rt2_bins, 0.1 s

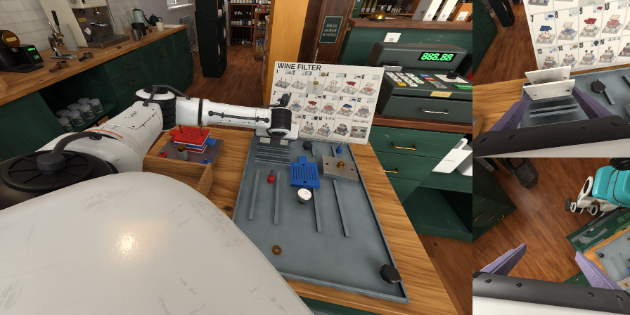R 360 -421 419, 0 0 -100, 0 100 0, 128. L 609 487 54, 52 47 -71, 68 -74 1, 109. Base. Head 54 41. Camera 119 68 504, 44 61 -66, 81 -59 0

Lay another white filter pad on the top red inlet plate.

0 128 128 128 128 128 128 0 127 129 142 127 127 131 58 128 128 128 128 128
